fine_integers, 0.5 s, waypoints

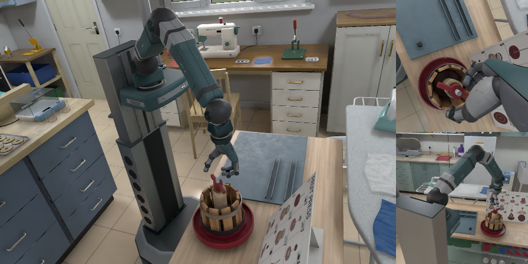R 544 -228 1049, -45 -39 -80, 61 52 -60, 40, tips 15 17 125, 23 70 100, 5 73 106. Base. Camera 1038 -835 1699, -57 64 -53, 79 59 -14
54431,-22752,104907,-11497,-25057,8382,3985,1469,1665,12515,2297,7010,10014,465,7289,10600,0,0,0

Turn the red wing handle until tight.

54458,-22778,103548,-11041,-25357,8481,3396,1491,2255,12454,2299,7003,10020,465,7281,10605,0,0,0
